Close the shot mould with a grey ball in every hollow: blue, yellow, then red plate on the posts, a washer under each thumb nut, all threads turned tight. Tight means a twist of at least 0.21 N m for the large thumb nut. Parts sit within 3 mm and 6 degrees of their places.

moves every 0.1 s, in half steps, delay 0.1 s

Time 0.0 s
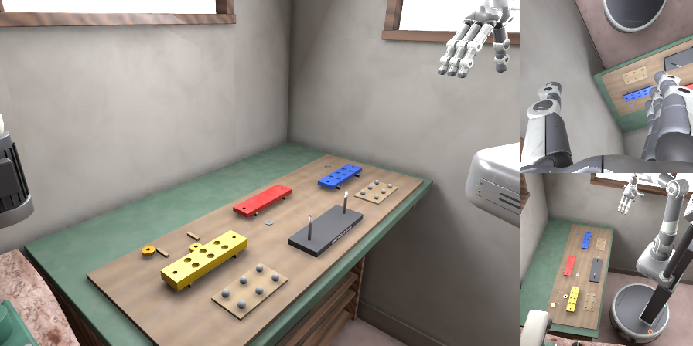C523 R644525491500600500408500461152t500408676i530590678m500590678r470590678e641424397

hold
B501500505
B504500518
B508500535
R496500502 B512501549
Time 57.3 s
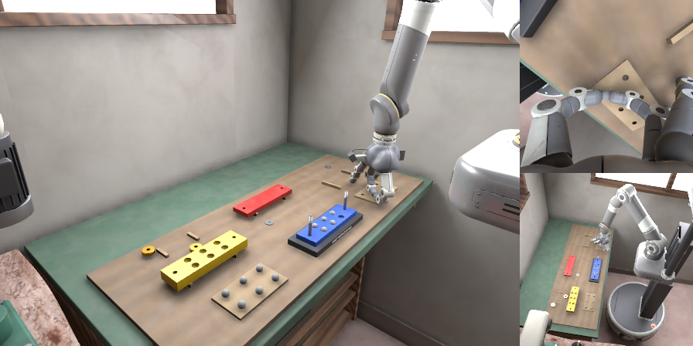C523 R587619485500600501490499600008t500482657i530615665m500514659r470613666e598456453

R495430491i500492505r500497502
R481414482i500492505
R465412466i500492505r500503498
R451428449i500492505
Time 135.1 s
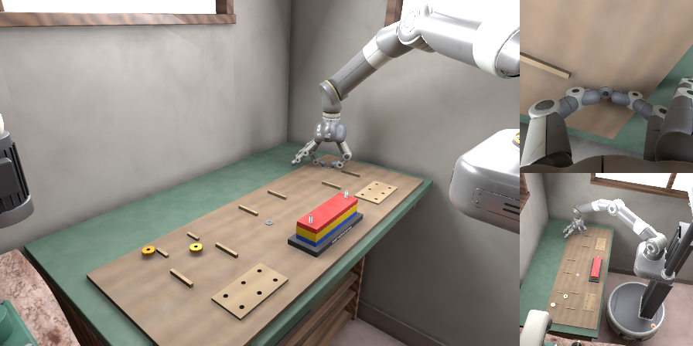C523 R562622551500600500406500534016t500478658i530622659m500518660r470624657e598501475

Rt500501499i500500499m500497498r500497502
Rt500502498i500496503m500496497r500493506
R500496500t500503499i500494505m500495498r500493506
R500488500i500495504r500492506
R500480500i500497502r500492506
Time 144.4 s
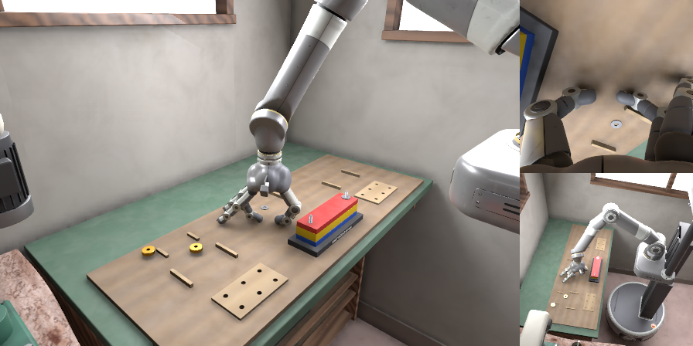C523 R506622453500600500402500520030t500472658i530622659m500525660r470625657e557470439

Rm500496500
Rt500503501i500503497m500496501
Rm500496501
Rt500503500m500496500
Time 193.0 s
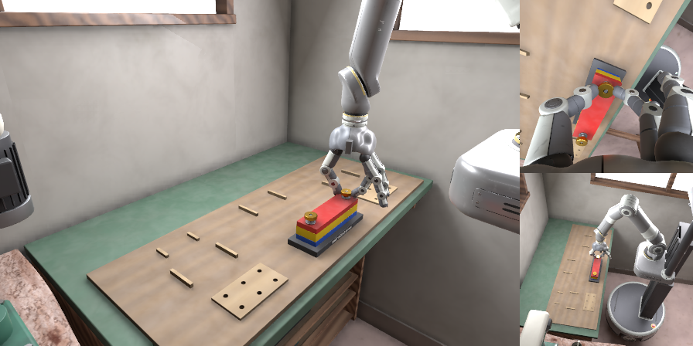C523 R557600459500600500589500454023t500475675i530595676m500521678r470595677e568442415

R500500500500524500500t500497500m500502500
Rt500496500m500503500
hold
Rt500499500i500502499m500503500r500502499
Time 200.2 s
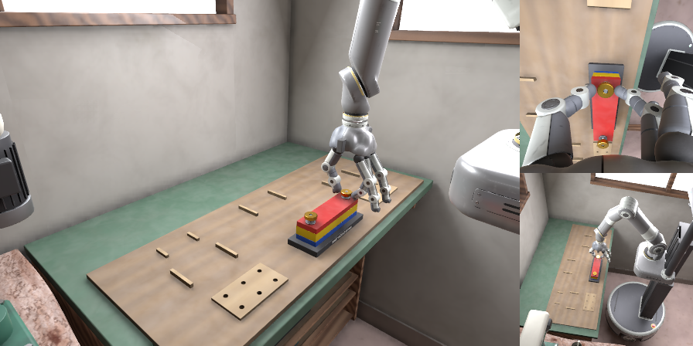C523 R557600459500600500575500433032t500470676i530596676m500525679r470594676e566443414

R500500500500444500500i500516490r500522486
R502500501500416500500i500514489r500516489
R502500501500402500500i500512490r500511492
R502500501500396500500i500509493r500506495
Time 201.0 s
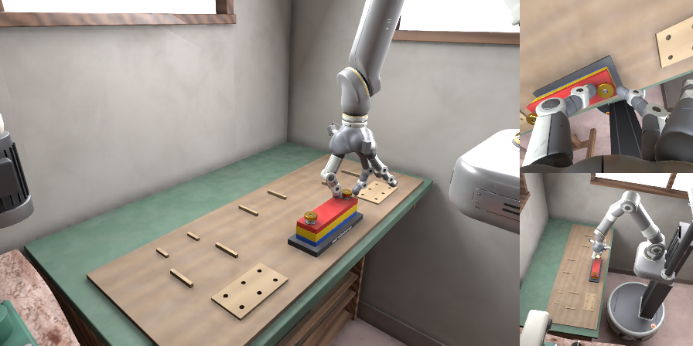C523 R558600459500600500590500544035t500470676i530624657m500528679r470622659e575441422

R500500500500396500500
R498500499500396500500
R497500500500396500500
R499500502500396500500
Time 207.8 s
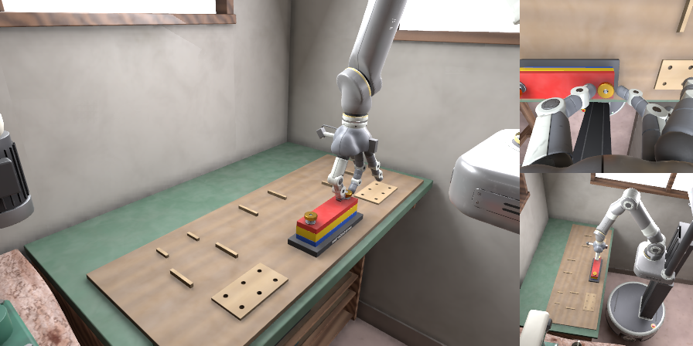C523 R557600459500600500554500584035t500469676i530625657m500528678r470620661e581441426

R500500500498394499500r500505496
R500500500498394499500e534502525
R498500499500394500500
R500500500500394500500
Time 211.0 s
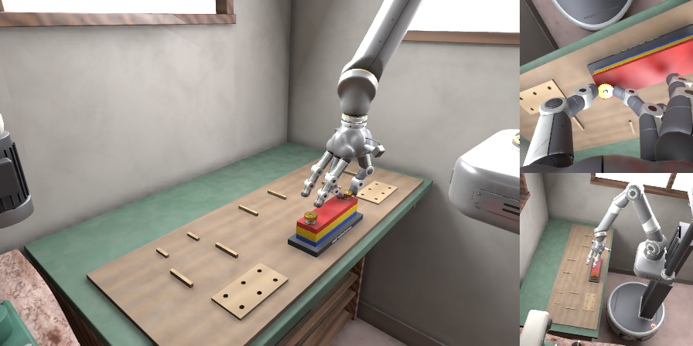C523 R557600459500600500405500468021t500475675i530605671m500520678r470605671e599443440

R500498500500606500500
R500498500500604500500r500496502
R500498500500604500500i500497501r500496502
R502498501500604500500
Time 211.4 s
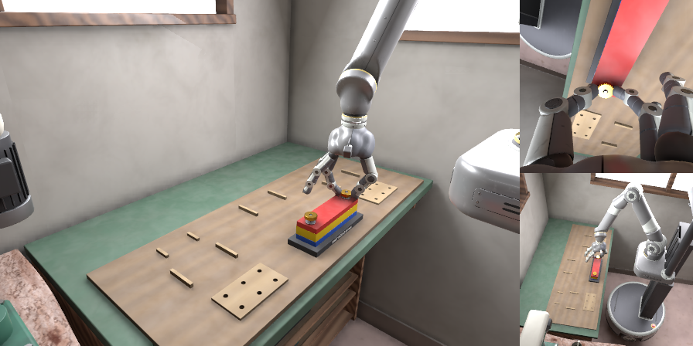C523 R557600459500600500412500547021t500475675i530597675m500520678r470598675e593442436

R502498501500606500500
R500498500500606500500
R501498498500604500500
R501498498500604500500
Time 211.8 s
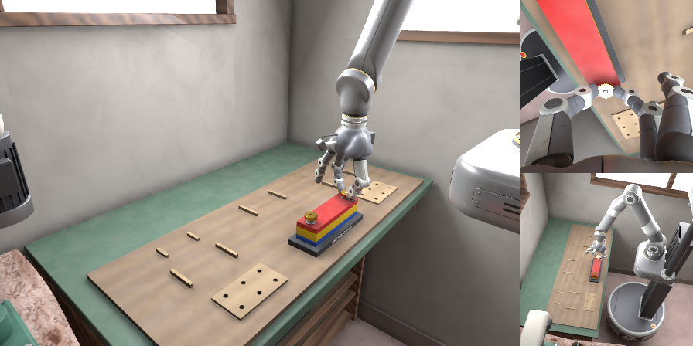C523 R557600459500600500474500596021t500475675i530595676m500520678r470595677e587441431

R501498498500606500500
R501498498500606500500
R501498498500604500500
R501498498500604500500
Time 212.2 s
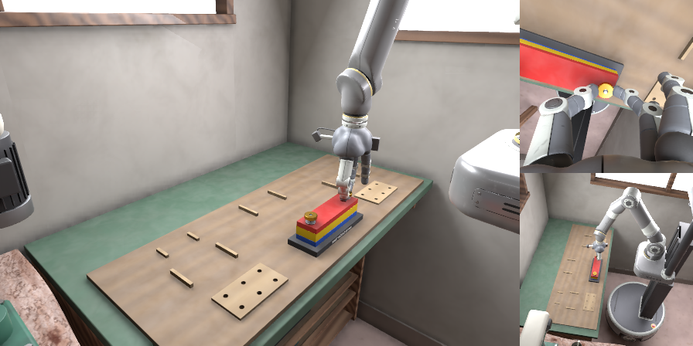C523 R557600459500600500553500585021t500475675i530595676m500520678r470594677e580441426

R501498498500604500500e477502478
R501498498500604500500
R501498498500606500500
R500498497500606500500
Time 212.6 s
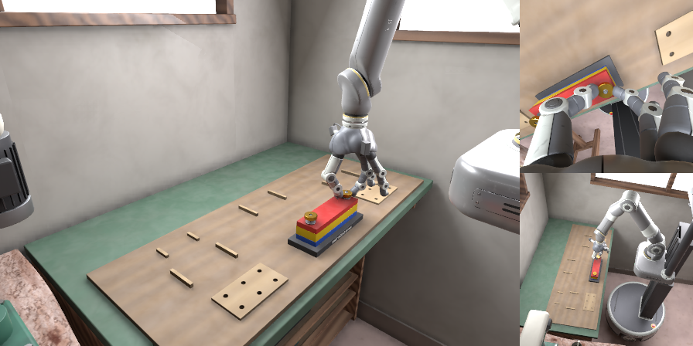C523 R558600459500600500598500521021t500475675i530595676m500520678r470594677e574441421

R498498499500596500500
R500498500500582500500
R500498500500556500500
R500498500500524500500
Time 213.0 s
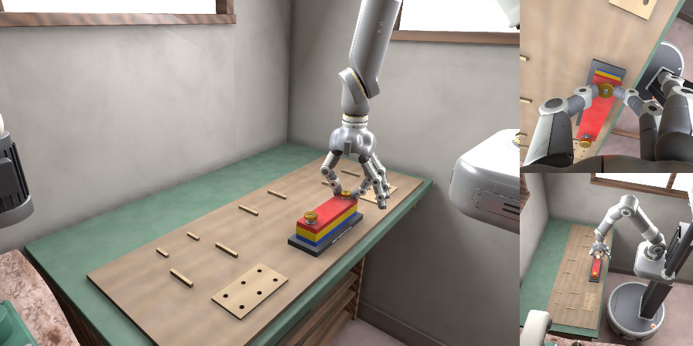C523 R558600459500600500587500450022t500475675i530595676m500520678r470594677e568443416

R500498500
hold
hold
hold
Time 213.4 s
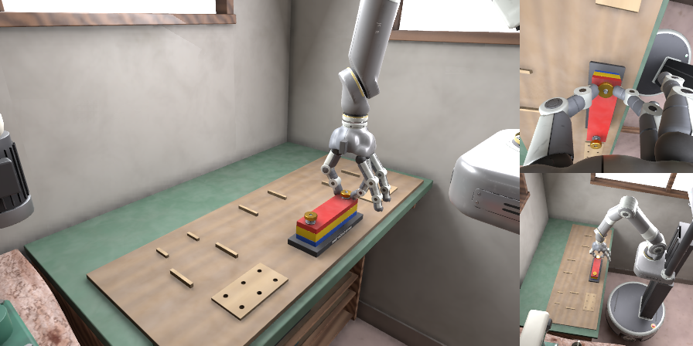C523 R557600459500600500582500442022t500475675i530595676m500521678r470594677e567443415

hold
R500496500
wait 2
Rt500514495m500478491
Rt500505499m500492498
Rt500499500m500501500
Rt500498500m500502500
Rt500497499m500503499
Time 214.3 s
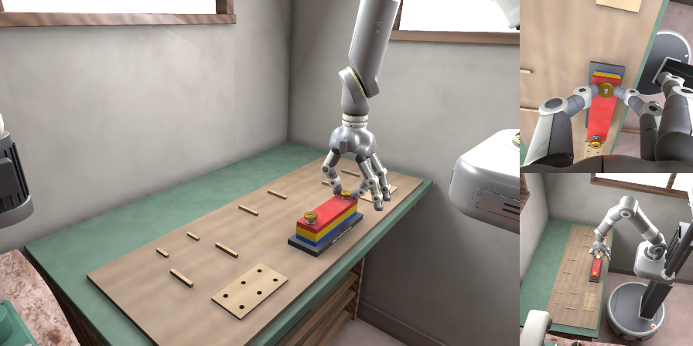C523 R557600459500600500582500442026t500473676i530595676m500523679r470594677e567443415

R501500498500502500500t500496499m500503499
Rt500493500i500514493m500508500r500515492
Rt500495500i500520489m500506500r500517491
Rt500498501i500520488r500517490
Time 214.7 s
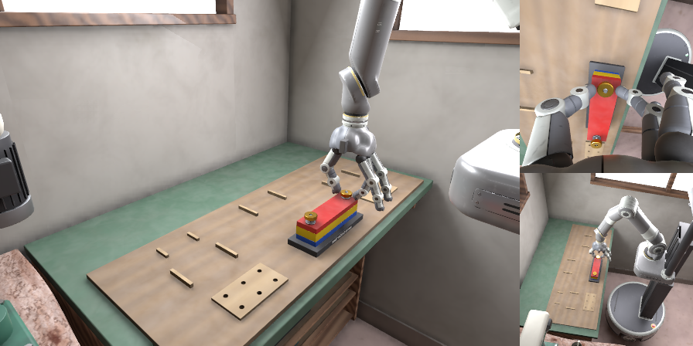C523 R558600458500600500581500441036t500468675i530602673m500528678r470602673e567443414

Ri500515489r500515489
Ri500510492r500513490
Ri500507494r500510492
hold
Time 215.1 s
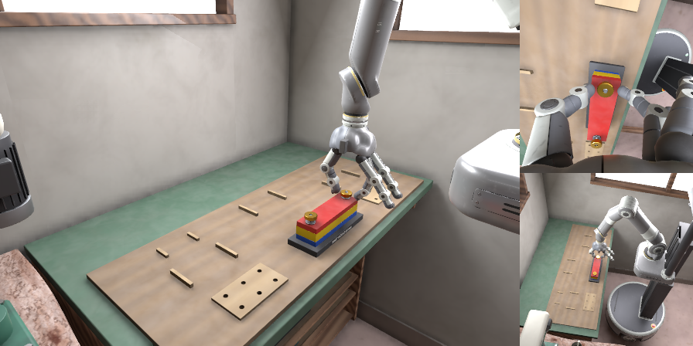C523 R558600458500600500581500441040t500467676i530622659m500530678r470622659e567443414

Ri500502498
Rr500501499
Ri500501499r500501499
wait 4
R500484500500496500500e514488493
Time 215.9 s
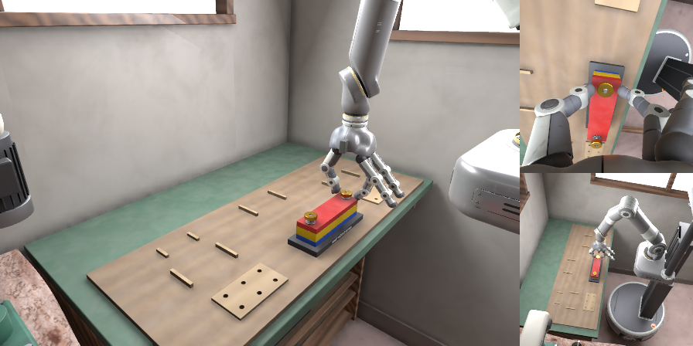C523 R558600458500600500581500441039t500467676i530624657m500530678r470624657e567443414

R498466499500486500500
R494462492500454500500
R486470483500420500500
R482480480500406500500
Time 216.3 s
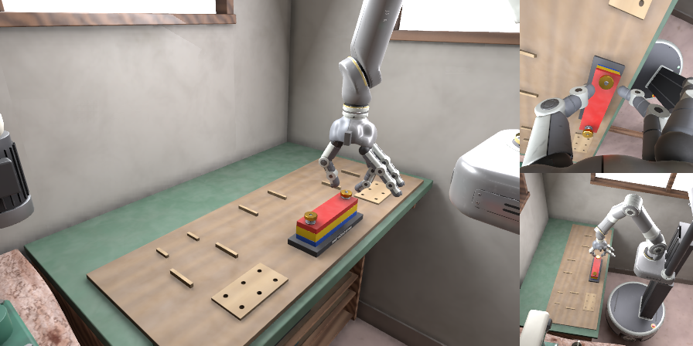C523 R556593457500600500593500464040t500467676i530624657m500530678r470624657e571439412

R482488480500404500500
R481492479500404500500
R481494479500404500500
R484496479498404499500
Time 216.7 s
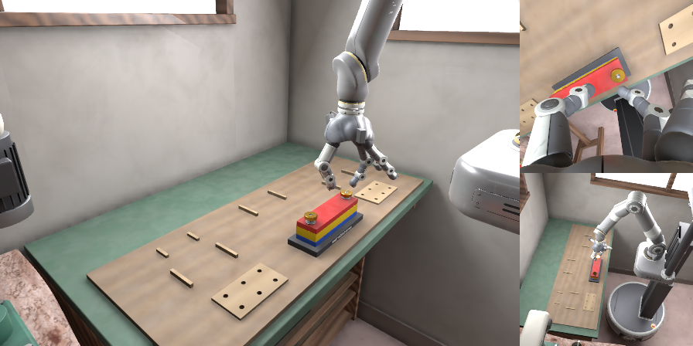C523 R552591453500600500593500537040t500467676i530624657m500530678r470624657e577436411

R485496480498404499500
R484496484500404500500
R484498484500404500500
R486498483500404500500
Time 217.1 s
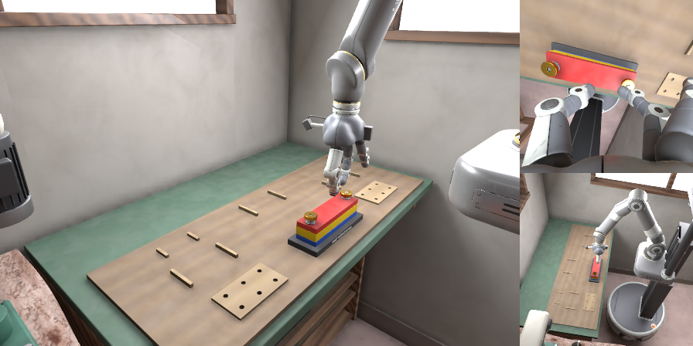C523 R549590449500600501543499590040t500467676i530624657m500530678r470624657e580434413

R486498483499404502500
R486500483497404500500
R487500484498404499500
R487500484500404500500e515502520
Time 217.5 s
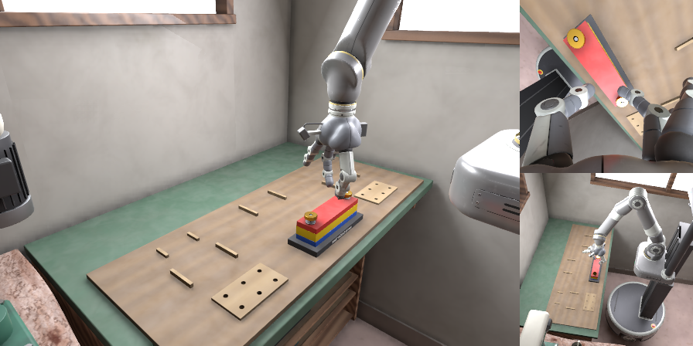C523 R545590445500600500461500592040t500467676i530624657m500530678r470624657e584434416

R486500483500404500500e516502521
R486500486500406500500
R486500486500406500500
R486500483500404500500
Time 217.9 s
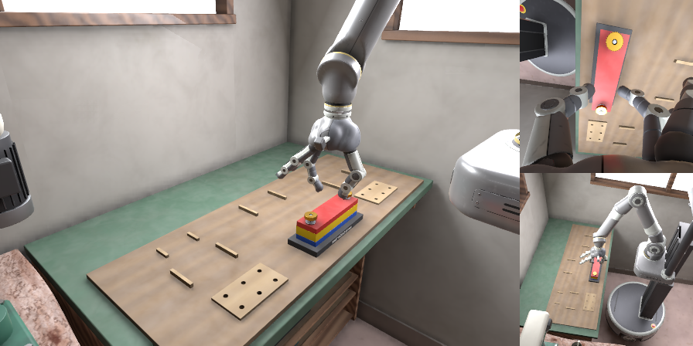C523 R542590441500600501409500541040t500467676i530624657m500530678r470624657e587435420

R486500483500404500500
R486502483498404499500
R486502483498404499500
R484502484499404502500
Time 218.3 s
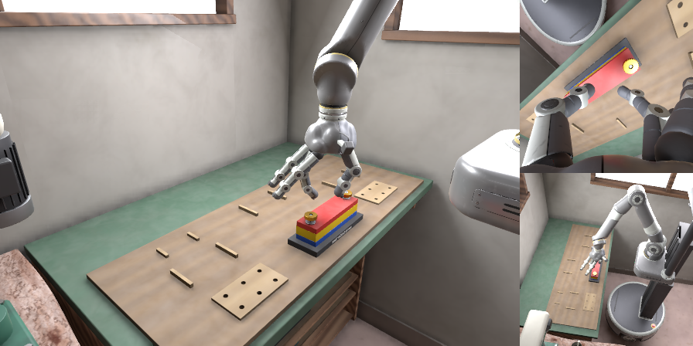C523 R539590438500600500403500477040t500467676i530624657m500530678r470624657e588436423

R486502483500404500500
R486502483500404500500
R482502480500404500500
R482506480500404500500
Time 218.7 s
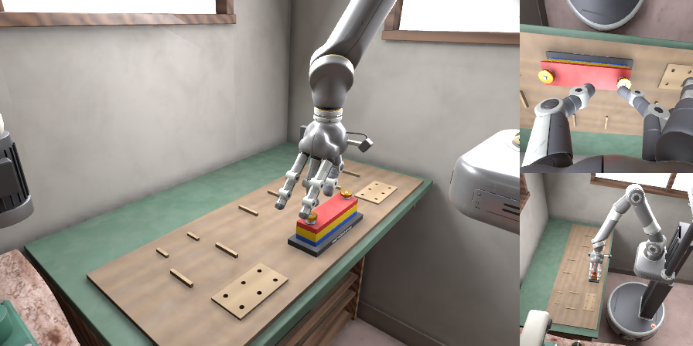C523 R536590434500600500444500417040t500467676i530624657m500530678r470624657e589438428

R482506480500406500500
R481510479500406500500
R481514479500406500500
R484520482500416500500
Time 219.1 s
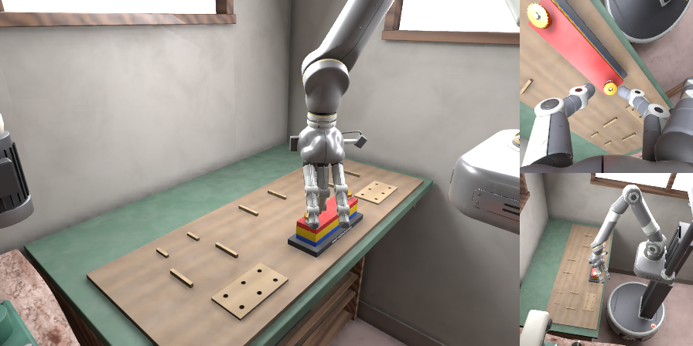C523 R532592429500600500515500401040t500467676i530624657m500530678r470624657e588442433

R489524488500432500500
R495526493500460500500
R500524497t500505500m500496500
R498514499m500495500
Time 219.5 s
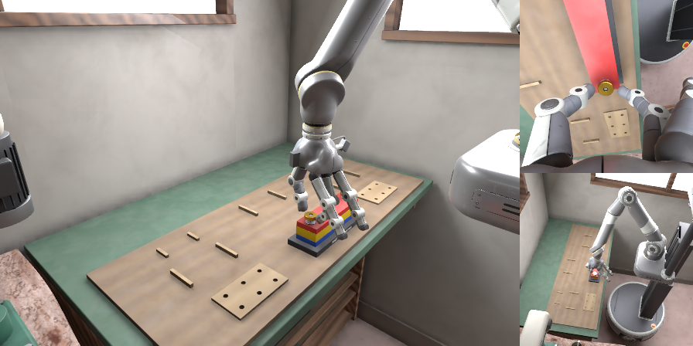C523 R530598427500600500555500416039t500468676i530624657m500530678r470624657e585447438

R500504500t500505500
Rt500505500m500495500
Rt500505500m500495500
Rt500501500
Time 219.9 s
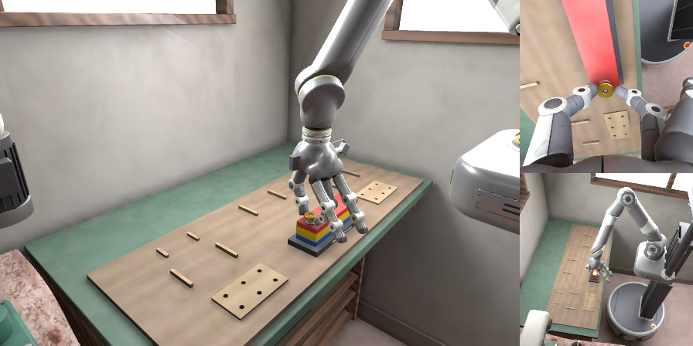C523 R529599427500600500554500416028t500473676i530624657m500524678r470624657e583448439

Rm500495500
Rt500502499m500499500
Rt500507498i500498502m500493498r500497502
Rt500512496i500493506m500487495r500493506
Rt500514495m500483493r500492506
Rt500513496i500492506r500492506
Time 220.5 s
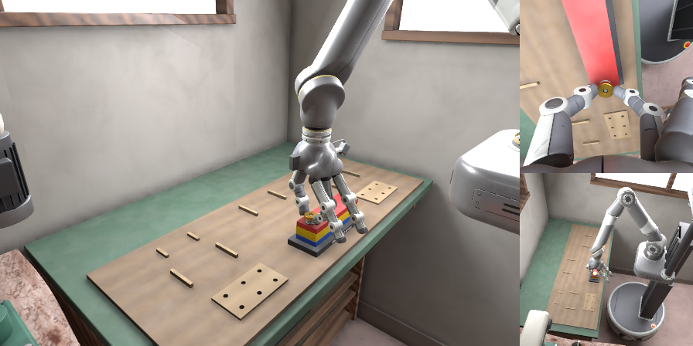C523 R529599427500600500554500416023t500474676i530622659m500521678r470621659e583448438

Ri500492506r500492506
Ri500492506m500484494r500492505
Ri500492505r500492505
R500500500500506500500i500492505r500492505
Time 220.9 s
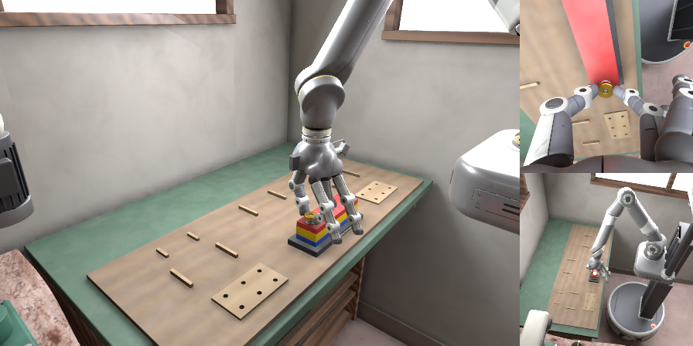C523 R529599427500600500554500416022t500475676i530611667m500521677r470610668e583448439

R500500500500536500500i500492505r500492505
R500500500500570500500i500492505r500492504
R498500499500594500500i500492504r500491504e490490481
R498500499500604500500
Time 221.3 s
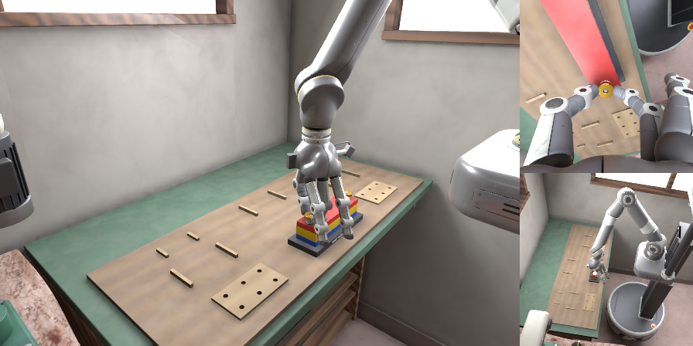C523 R529599427500600500520500402022t500475676i530602673m500521677r470600673e581447435

R500500500500608500500
R498500499500608500500i500497501r500498502
R498500499500608500500
R500498500500608500500
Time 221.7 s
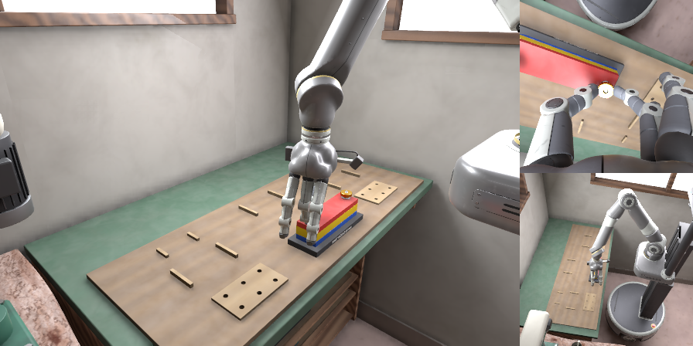C523 R529599427500600500441500419022t500475676i530596676m500521677r470596676e578444429

R498500499500608500500
R498500499500608500500
R500498500502606501500
R500500500502606501500
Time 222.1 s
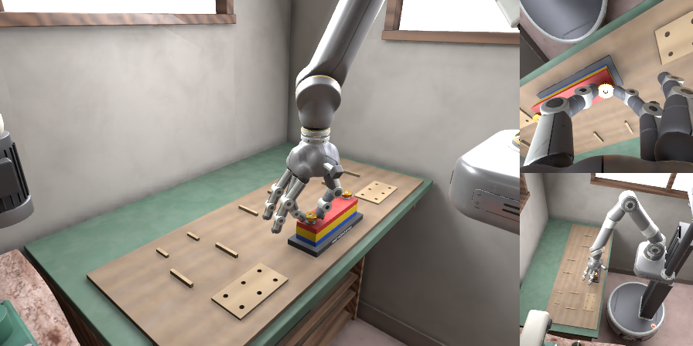C523 R529599427500600500402500479022t500475676i530595676m500521677r470595677e575443423

R500500500500608500500
R499498502500608500500
R500500500500608500500
R500500500500606500500
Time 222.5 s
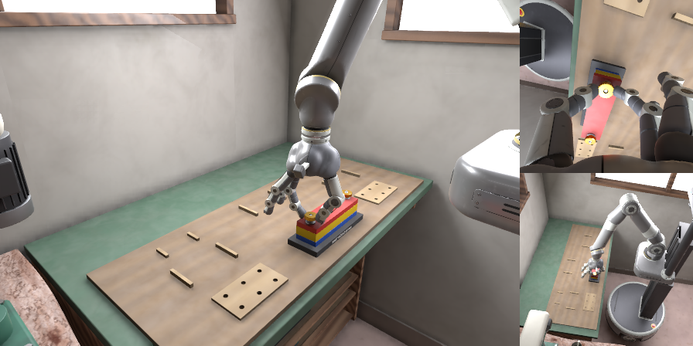C523 R529599428500600500419500558022t500475676i530595676m500521677r470595677e571441416

R500500500500606500500
R500500500502608501500
R500500500502608501500
R500500500500608500500
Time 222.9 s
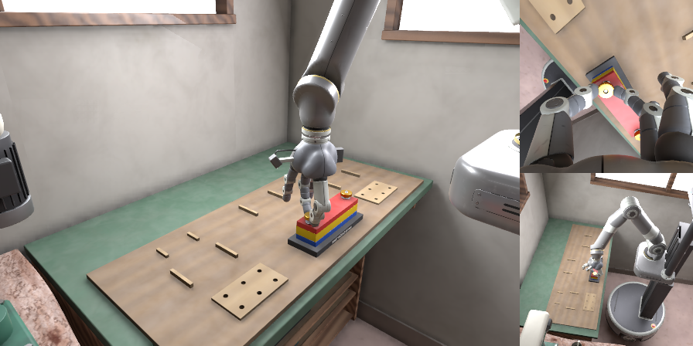C523 R529599428500600500488500599022t500475676i530595676m500521677r470595677e567441409

R500500500500606500500
R500500500500606500500e486500470
R500500500500608500500
R500500500500608500500
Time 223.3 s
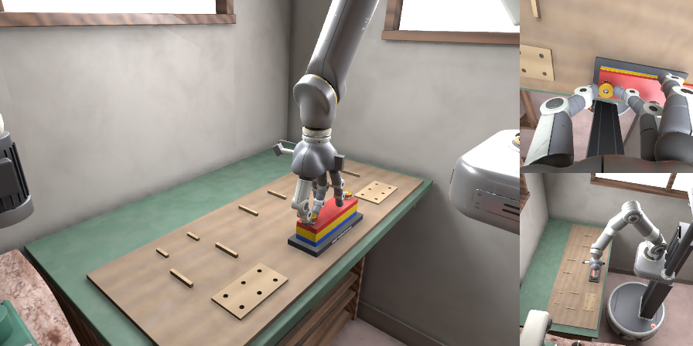C523 R530599427500600500573500568022t500476676i530595676m500521678r470595677e562441400

R501498498500606500500
R501500498500604500500t500509497m500487496
R500500500501590498500t500503499m500495499
R500498500501570498500t500499500m500501500
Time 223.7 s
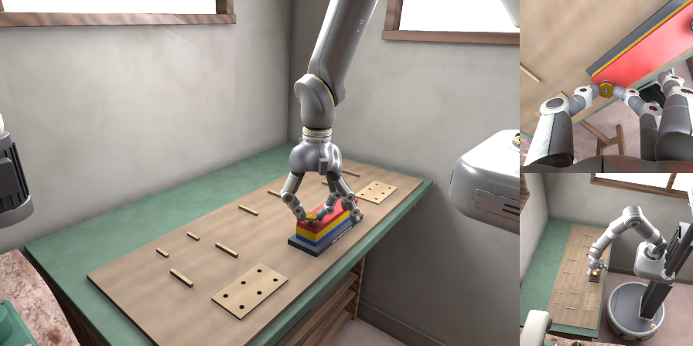C523 R530599427500600499600500495022t500475676i530595676m500521678r470595677e558443391

R501500498500538500500t500498500m500502500
R502500501500512500500t500497500m500503500
R502500501t500496500m500504500
Rt500496500
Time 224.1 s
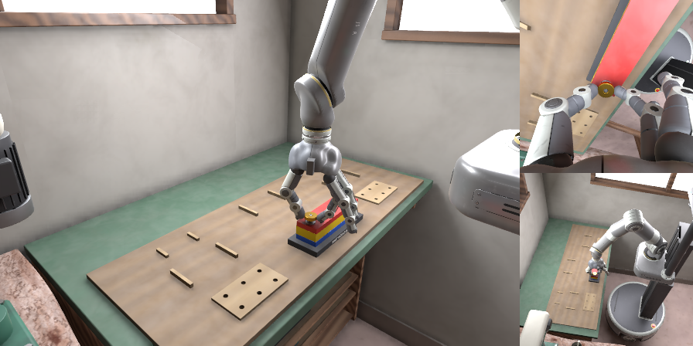C523 R530599427500600500595500470028t500473676i530595676m500524678r470595677e557443389

Rt500498500i500510495r500510495
Ri500519489r500517491
R500500500500480500500i500520488m500501500r500517490
R500500500500444500500i500518488r500514490e514492527
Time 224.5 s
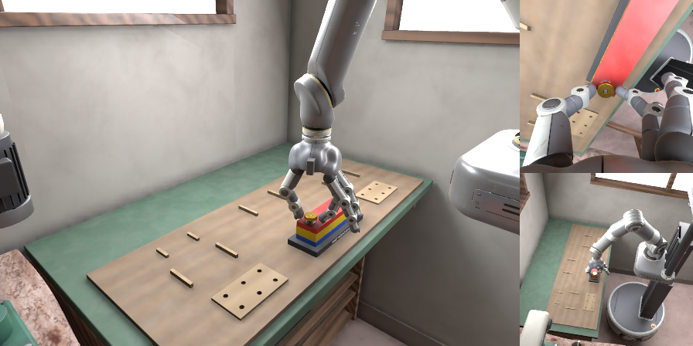C523 R530599427500600500596500472034t500470676i530608669m500527678r470607670e557443390

R500500503500416500500i500511492r500511492
R500498503500402500500i500508494r500511491
R500500500500396500500
R500500500499396502500r500505496
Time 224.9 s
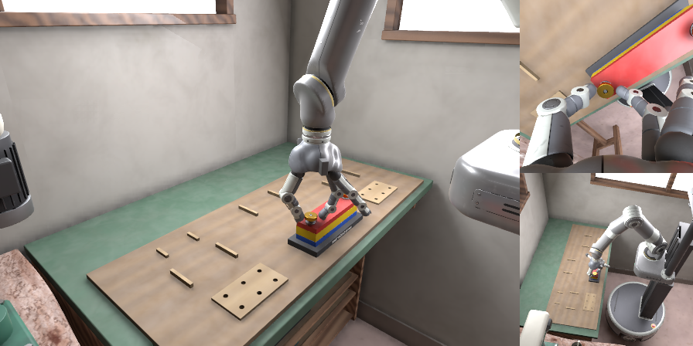C523 R530599427500600500593500537034t500470676i530623659m500528678r470621660e561441397

R499500502499396502500i500501499
R500498503500394500500
R500500500500394500500
R498500499500396500500
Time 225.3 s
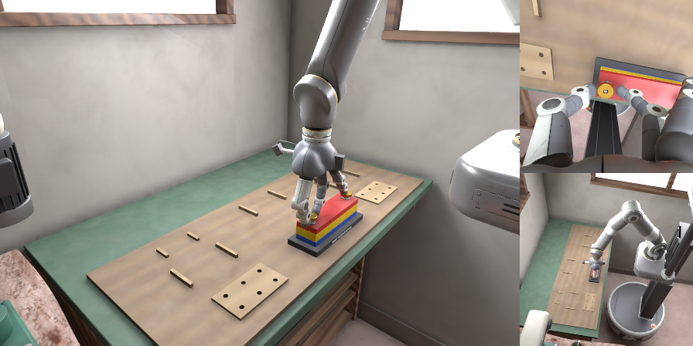C523 R529599428500600500546500589034t500470676i530624658m500528678r470625657e564441403

R499500502498396499500
R500500500498396499500
R500500500500396500500
R498500499500396500500
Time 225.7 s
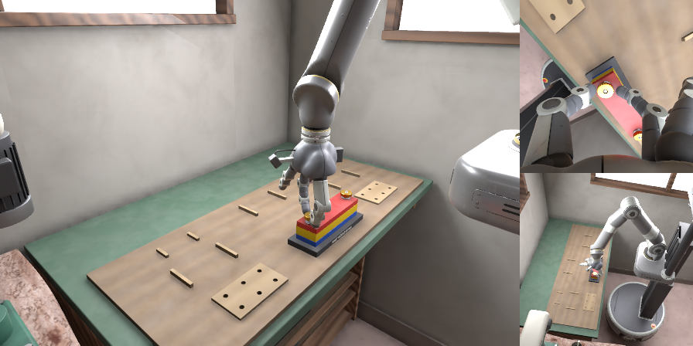C523 R529599428500600500458500591034t500470676i530624657m500528678r470625657e569441412

R498500499500396500500
R500500500500396500500e519504539
R501500498498396499500
R500500500498396499500
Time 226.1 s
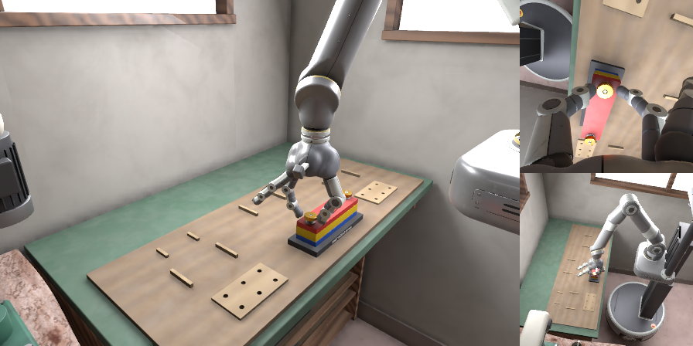C523 R529599427500600500409500541034t500470676i530624657m500528678r470625657e571441418

R500500500500396500500
R501500498500396500500
R501500498500394500500
R500500500500394500500
